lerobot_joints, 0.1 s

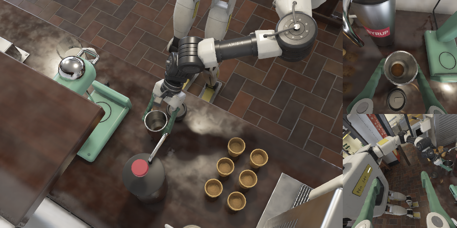R joints 98 51 -42 116 -64 48 -78, 388 -119 533, -24 87 -42, 94 10 -34, 124. L joints 98 34 -96 96 -55 -35 -46, 670 195 123, 57 -9 -82, -15 -99 0, 78. Torso joints 552. Camera 971 507 1189, -31 -25 -92, -51 86 -6
{"right_j1.pos": 97.6, "right_j2.pos": 51.0, "right_j3.pos": -41.9, "right_j4.pos": 116.0, "right_j5.pos": -64.3, "right_j6.pos": 47.6, "right_j7.pos": -77.6, "right_grip.pos": 100, "left_j1.pos": 97.7, "left_j2.pos": 33.9, "left_j3.pos": -96.4, "left_j4.pos": 96.5, "left_j5.pos": -55.2, "left_j6.pos": -34.9, "left_j7.pos": -46.0, "left_grip.pos": 63, "t1.pos": 552.1}

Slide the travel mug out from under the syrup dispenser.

{"right_j1.pos": 97.5, "right_j2.pos": 51.0, "right_j3.pos": -41.9, "right_j4.pos": 116.1, "right_j5.pos": -64.3, "right_j6.pos": 47.6, "right_j7.pos": -77.6, "right_grip.pos": 100, "left_j1.pos": 97.3, "left_j2.pos": 33.6, "left_j3.pos": -96.5, "left_j4.pos": 96.3, "left_j5.pos": -54.8, "left_j6.pos": -35.3, "left_j7.pos": -46.1, "left_grip.pos": 51, "t1.pos": 552.2}
